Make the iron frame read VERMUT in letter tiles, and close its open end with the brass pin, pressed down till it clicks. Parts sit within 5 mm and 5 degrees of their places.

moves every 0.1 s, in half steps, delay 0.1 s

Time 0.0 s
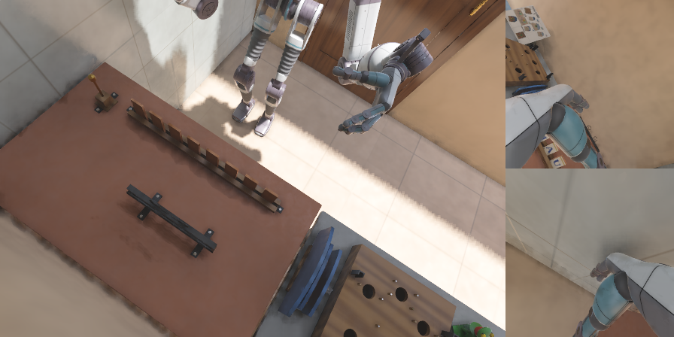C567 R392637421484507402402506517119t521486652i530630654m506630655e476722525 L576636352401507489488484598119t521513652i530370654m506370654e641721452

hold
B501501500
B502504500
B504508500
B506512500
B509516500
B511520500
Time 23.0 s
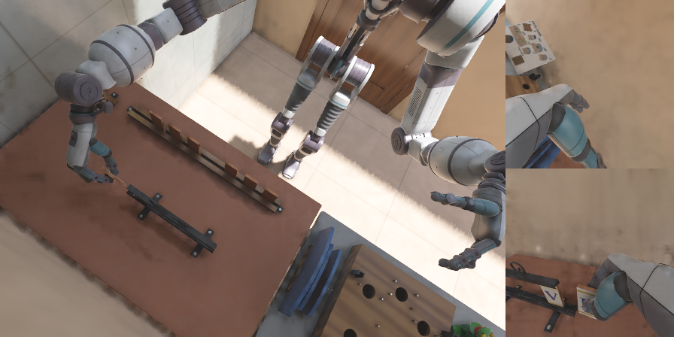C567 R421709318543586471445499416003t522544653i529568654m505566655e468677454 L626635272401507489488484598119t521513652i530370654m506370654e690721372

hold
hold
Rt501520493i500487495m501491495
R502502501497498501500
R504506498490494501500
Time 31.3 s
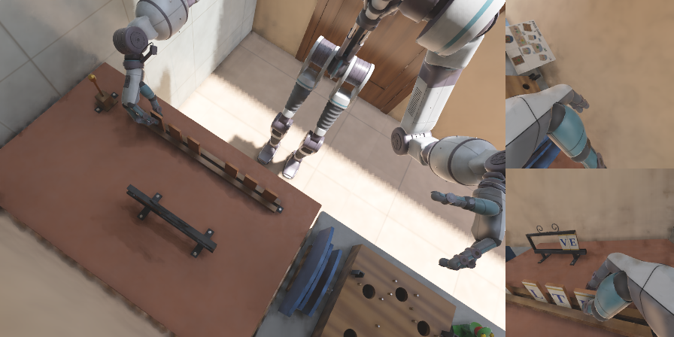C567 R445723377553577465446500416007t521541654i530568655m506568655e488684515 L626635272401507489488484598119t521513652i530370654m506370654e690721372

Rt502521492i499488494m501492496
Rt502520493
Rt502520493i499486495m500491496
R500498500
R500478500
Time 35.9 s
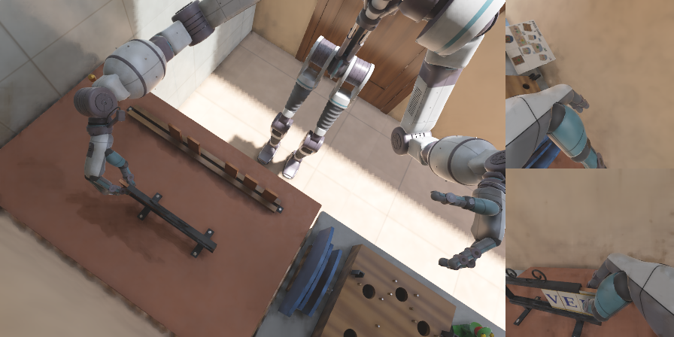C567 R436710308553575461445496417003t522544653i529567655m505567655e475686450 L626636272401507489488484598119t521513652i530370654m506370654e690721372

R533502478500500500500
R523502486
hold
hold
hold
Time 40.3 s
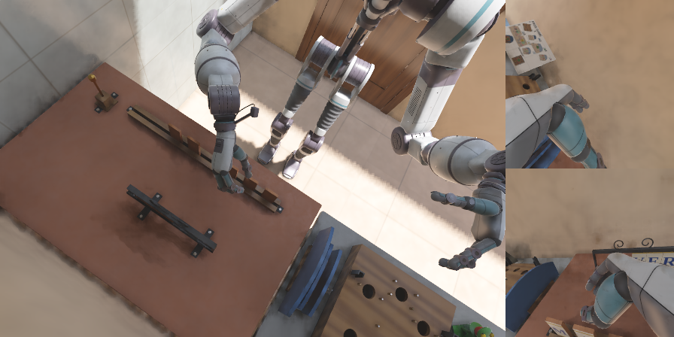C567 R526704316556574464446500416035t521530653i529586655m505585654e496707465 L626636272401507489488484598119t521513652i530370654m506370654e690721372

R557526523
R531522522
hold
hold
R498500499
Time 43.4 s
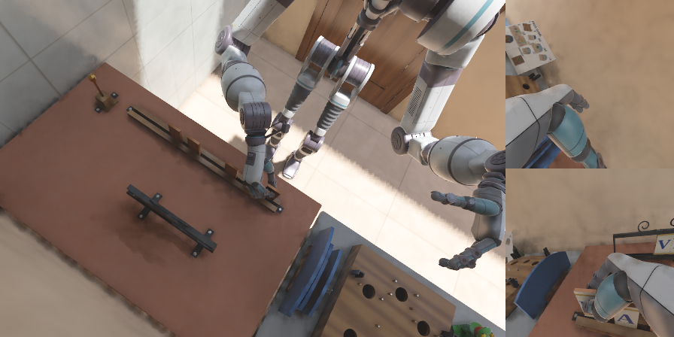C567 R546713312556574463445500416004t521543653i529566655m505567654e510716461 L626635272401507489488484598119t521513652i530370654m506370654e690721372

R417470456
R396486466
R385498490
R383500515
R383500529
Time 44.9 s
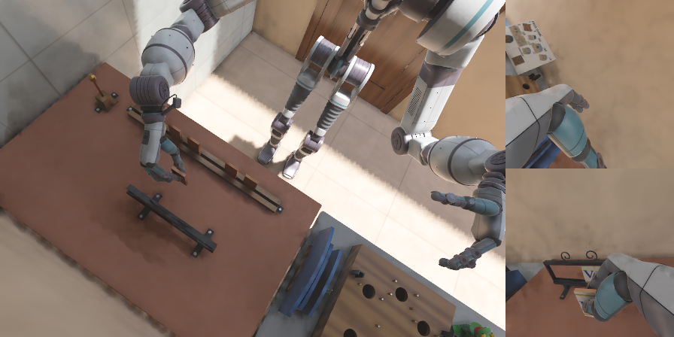C567 R465706321556574463445500416004t521543653i529566655m505567654e477689473 L626635272401507489488484598119t521513652i530370654m506370654e690721372

R386502533499502502500
R386502526
R389506514
R395506489
R407512466
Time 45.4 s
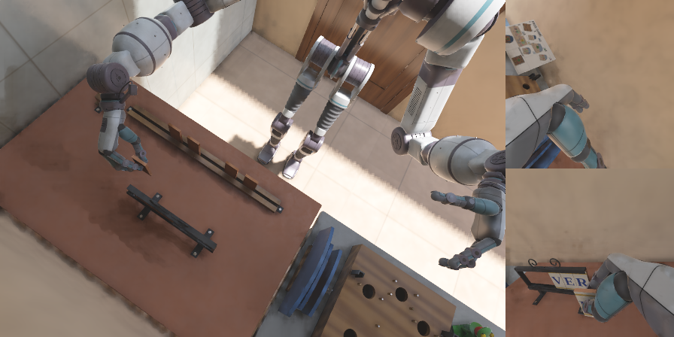C567 R436707327555574462445499417003t521543653i529566655m505567654e472684468 L626635272401507489488484598119t521513652i530370654m506370654e690721372

R428512453
R449510453
R472506465t502520493m501494497
R488502482
hold
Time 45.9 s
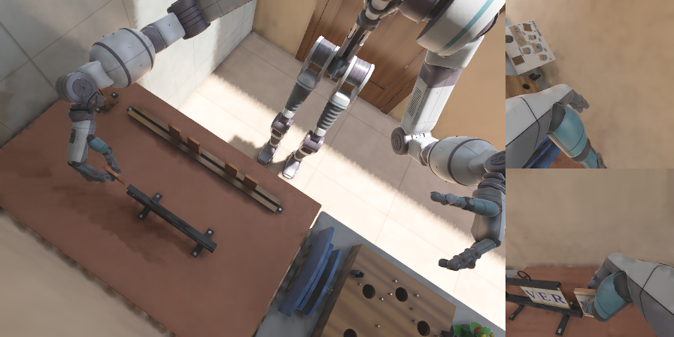C567 R421709317556574462445499417004t521543653i529566655m506567654e471681452 L626636271401507489488484598119t521513652i530370654m506370654e690721372

hold
R502500501500500500500
hold
hold
R503502495494502494500
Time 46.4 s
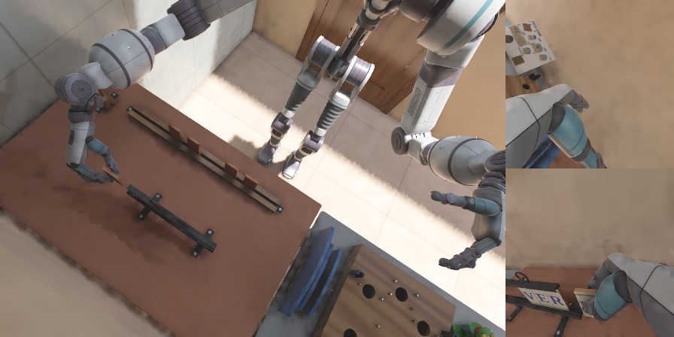C567 R421709317555574462445499417004t521543653i529566655m506567654e471681452 L626636272401507489488484598119t521513652i530370654m506370654e690721372

R508504491489504488500
R518506488490504489500
R524502485
R526496481
R526500481
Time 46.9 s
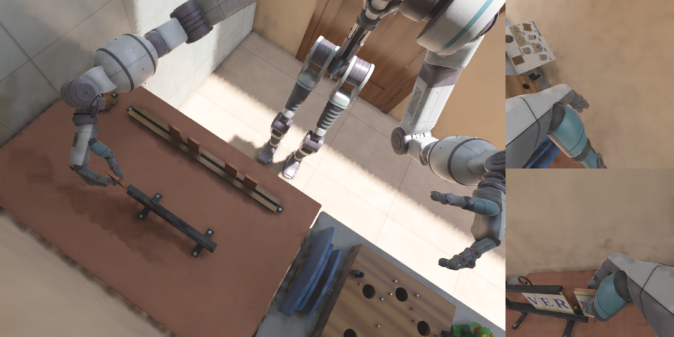C567 R425710314559569457443498418003t521543653i529566655m506567654e474685451 L626635272401507489488484598119t521513652i530370654m506370654e690721372

R525500483
R523502486
R515504491
R508506495
hold
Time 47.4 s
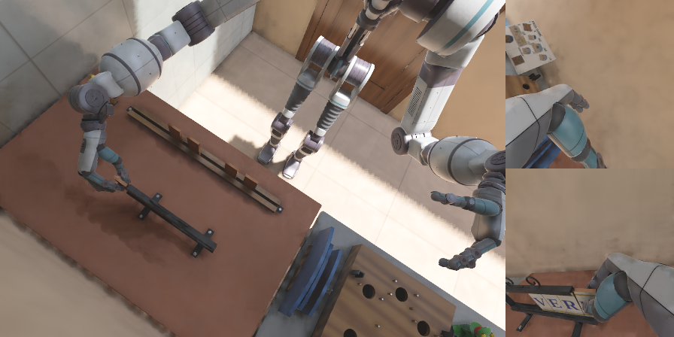C567 R430710311559569457443498418003t521543653i529566655m506567654e475686451 L626635272401507489488484598119t521513652i530370654m506370654e690721372

hold
hold
R504502498503500499500
R506502494506502502500
R516502489
R528502482
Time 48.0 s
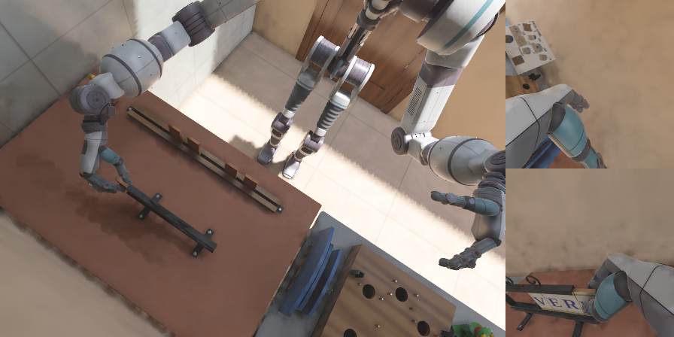C567 R431710310558570459442500418003t521543653i529566655m506567654e475686450 L626635272401507489488484598119t521513652i530370654m506370654e690721372

R536502478
R538502475e505504496
R535502475
R530502479502500501500
R521502485
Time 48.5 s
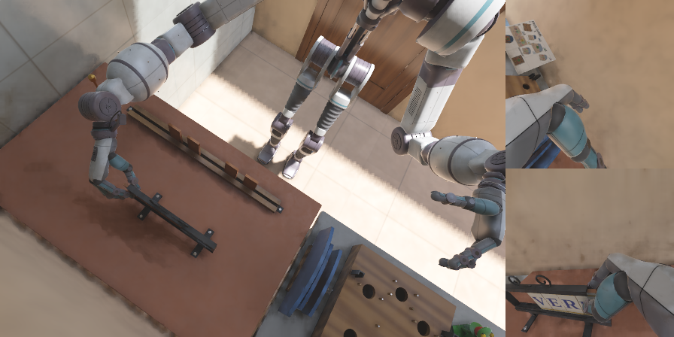C567 R439710305558571459442500418003t521543653i529566655m506567654e476687449 L626635272401507489488484598119t521513652i530370654m506370654e690721372

hold
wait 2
Rt501510497i500493497m500497499
Rt499500500i500499500m500499500
Rt500499500i500501500m500501500
hold
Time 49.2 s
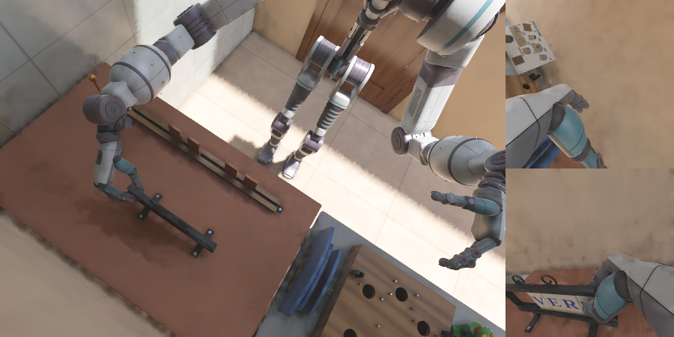C567 R441710304557571459442500418006t521541653i529567655m506568654e476687449 L626635272401507489488484598119t521513652i530370654m506370654e690721372

Rt500500499i500501500m500501500
Rt500499500i500501500m500502500
Rt500496500i500505500m500506500
Rt500491500i500512499m500511500
Rt500489500i500515499m500513500
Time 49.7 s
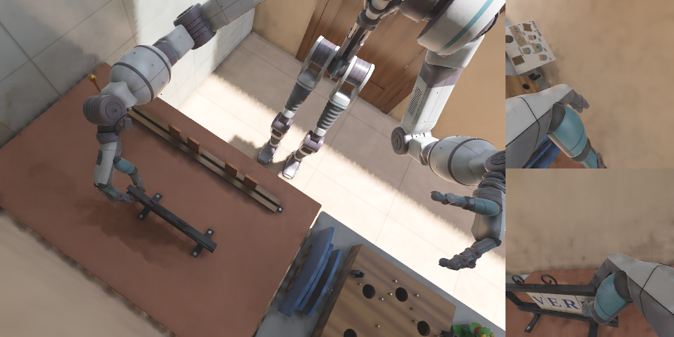C567 R441711304558571459442500418013t521538653i529570655m506572654e476687449 L626635272401507489488484598119t521513652i530370654m506370654e690721372

Rt500491500i501513500m500511500
Rt500496500
Rt500500501
R491494506t500502500
R476480515
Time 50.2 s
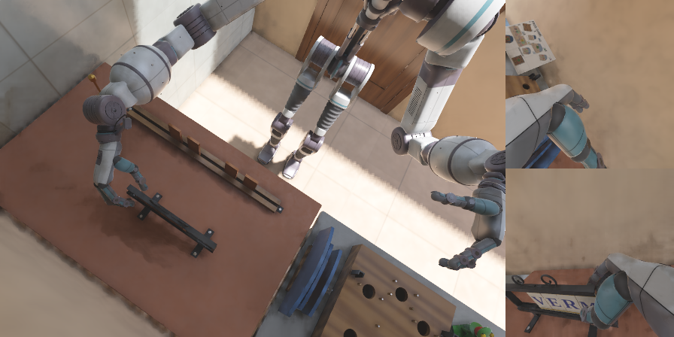C567 R441710304558571459442500418035t521529653i530585655m506585654e476687449 L626636272401507489488484598119t521513652i530370654m506370654e690721372

R459466526
R449458534
R462458547
R489458564
R528466578501498503500
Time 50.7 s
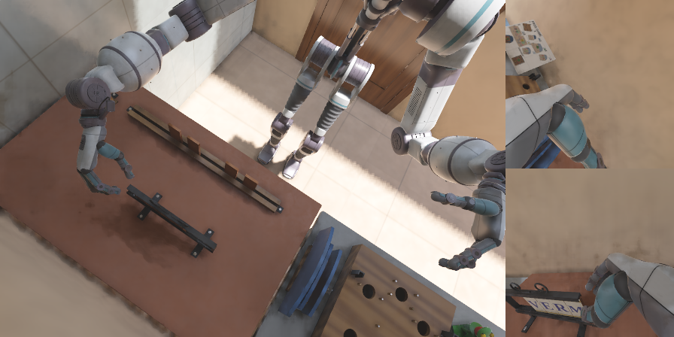C567 R432701314557571459442500419034t521531653i530585655m506585654e472682456 L626636271401507489488484598119t521513652i530370654m506370654e690721372

R560478584
R585488574
R601500558503496499500
R611506538
R615510522502496501500
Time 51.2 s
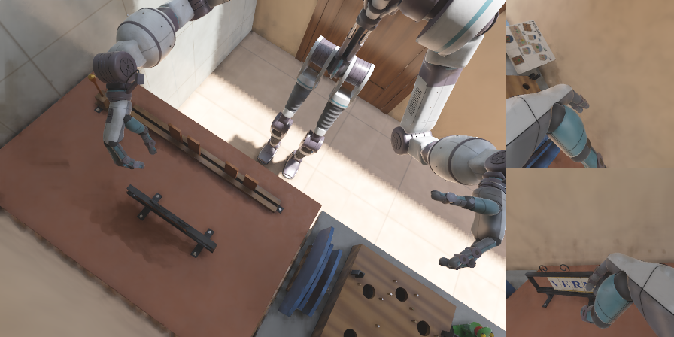C567 R453698331556573461443499418034t521531653i530585655m506585654e474683480 L626635272401507489488484598119t521513652i530370654m506370654e690721372

R620514513
R619514511500496500500
R618514512503496499500
R617514511
R611516517502496501500
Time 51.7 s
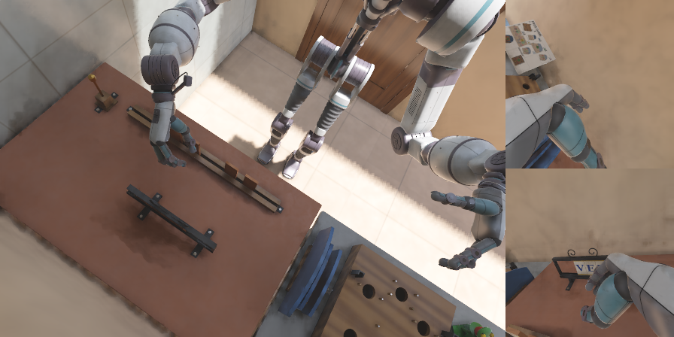C567 R482701334556574463445500417034t521531653i530585655m506585654e479688489 L626635272401507489488484598119t521513652i530370654m506370654e690721372

R601524525
R580528531
R556530531
R531522525
hold
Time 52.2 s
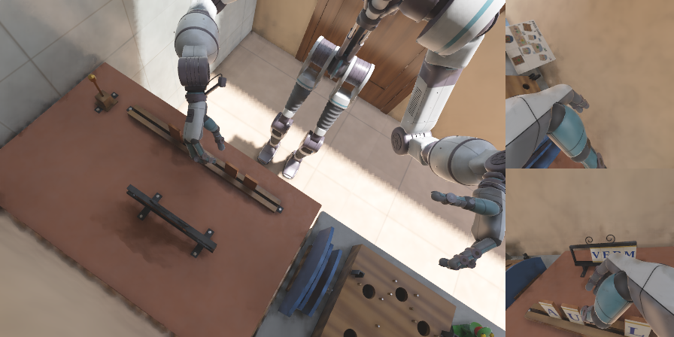C567 R500708341556574463446500416034t521531653i530585655m506585654e486692497 L626635272401507489488484598119t521513652i530370654m506370654e690721372

hold
hold
R500502500
hold
hold
R509512494t500502500i500496500m500497500
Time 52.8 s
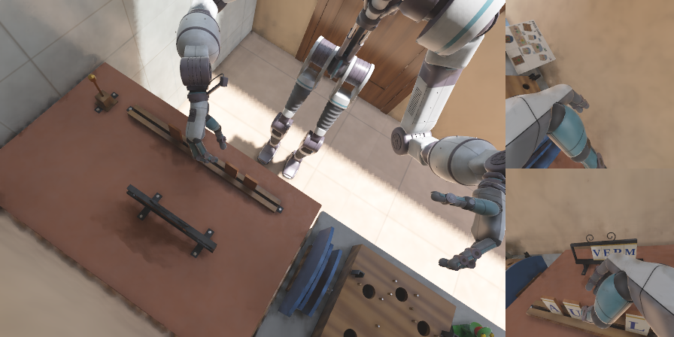C567 R501708342556574464446500416034t521531653i530585655m506585654e486692497 L626635272401507489488484598119t521513652i530370654m506370654e690721372

R519526486t500504500i500495500m500495500
R530540479i500495500
R532542476t500503500i500495500m500495500
R534544477t500503500i500495500m500495500
R533542478i500495500m500495500
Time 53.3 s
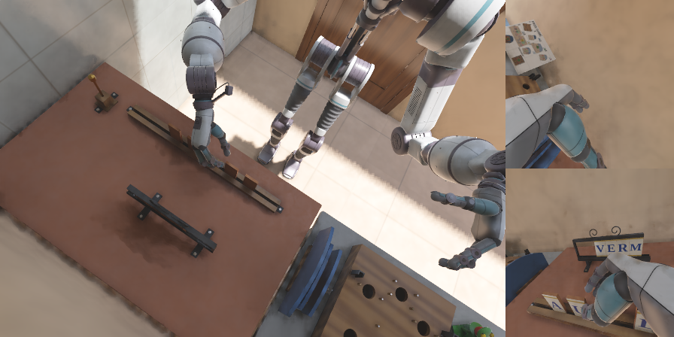C567 R507716337556574464446500416024t521535653i530579655m506579654e491699493 L626636272401507489488484598119t521513652i530370654m506370654e690721372

R530538484t500503500i500495500m500495500
R523530486t500503500i500495500m500495500
R513518492t500503500i500494500m500495500
Rt500504500i500494500m500495500
Rt500504500i500494500m500495500
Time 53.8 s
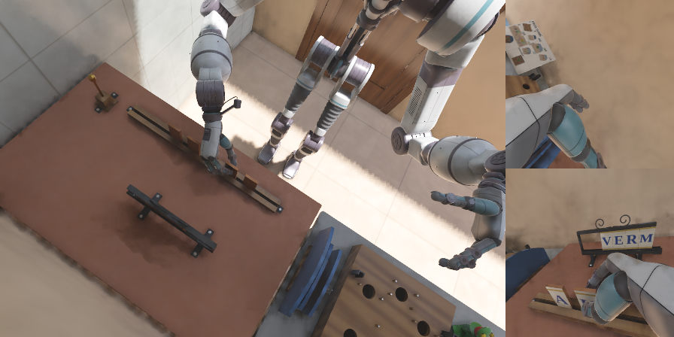C567 R512723334556574464446500416012t521539653i530571655m506571654e496703490 L626635272401507489488484598119t521513652i530370654m506370654e690721372

Rt500504500i500494499m500495500
Rt500499500i500498499m500495500
Rt501507498i500495498m500498499
Rt501516495i499491496m500497497
Rt502523492i499488495m500495496
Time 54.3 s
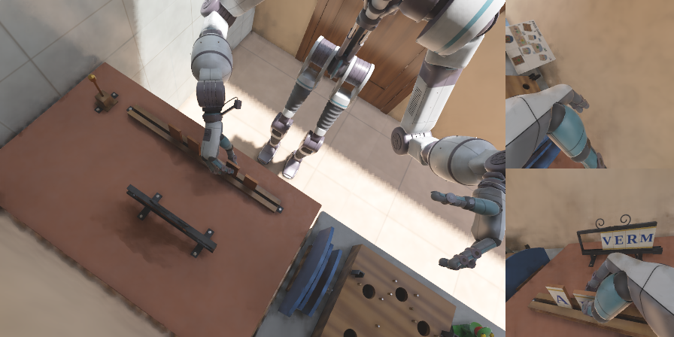C567 R512723334556574464446500416006t522540653i530566654m506567655e496703490 L626636272401507489488484598119t521513652i530370654m506370654e690721372

Rt502521493
R500486500i500487495m501493497
R500464500
R498438499
R497422498
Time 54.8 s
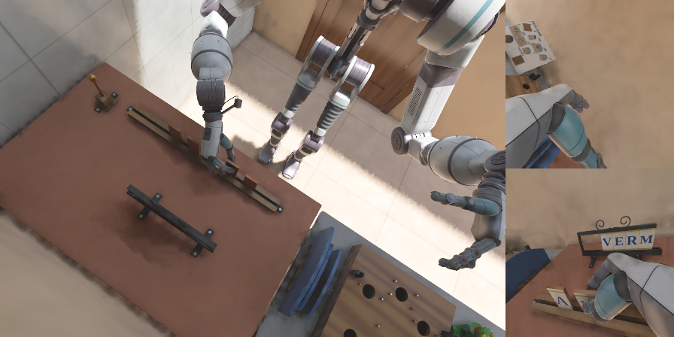C567 R512719334556574464446500416004t521542652i530565654m506568654e494702489 L626635272401507489488484598119t521513652i530370654m506370654e690721372

R478426486
R449444465
R418470454
R397490460
R387500477
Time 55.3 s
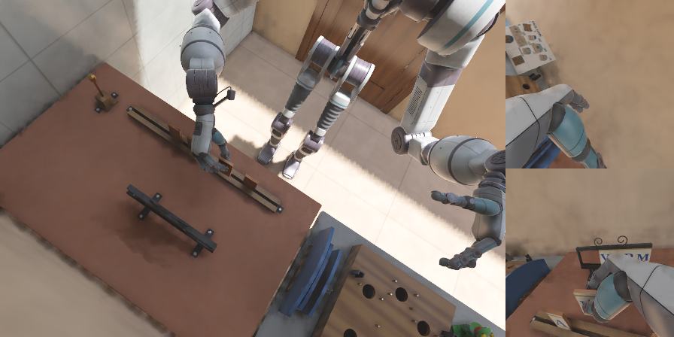C567 R501705327556574464446500416004t521542652i530565654m506568654e485696480 L626636272401507489488484598119t521513652i530370654m506370654e690721372

R381502497
R380502508
R380502513
R383504512499502502500
R381502511
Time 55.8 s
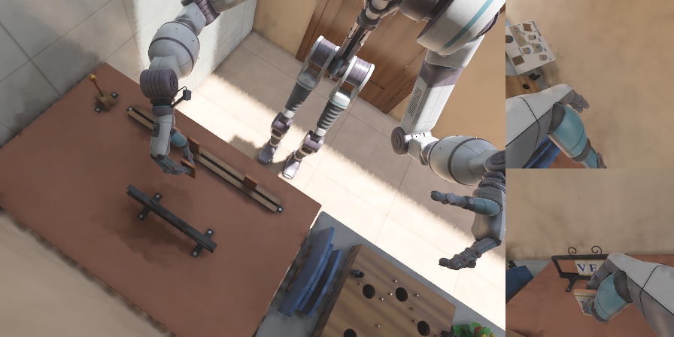C567 R474706327557574464446500416004t521542652i530565654m506568654e479690479 L626635272401507489488484598119t521513652i530370654m506370654e690721372

R383504512
R381504511
R382504505
R387504494499502502500
R398508477
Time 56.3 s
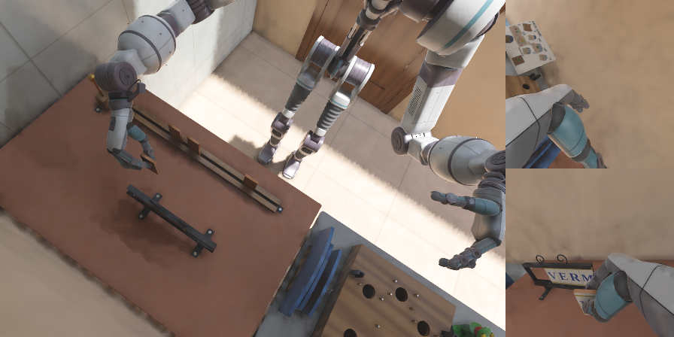C567 R441707329556574463446499416004t521542652i530565654m506568654e473684472 L626635272401507489488484598119t521513652i530370654m506370654e690721372

R410512456
R429512447
R450510449
R472506465
R489502484
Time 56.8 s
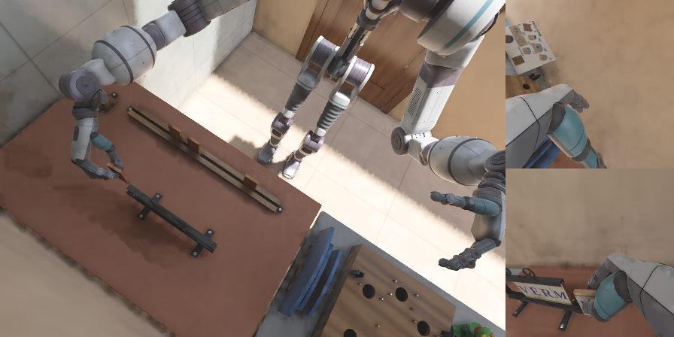C567 R422709318556574463446499416004t521542652i530566654m506568654e471681452 L626636271401507489488484598119t521513652i530370654m506370654e690721372

hold
hold
hold
hold
R502500497499506490500
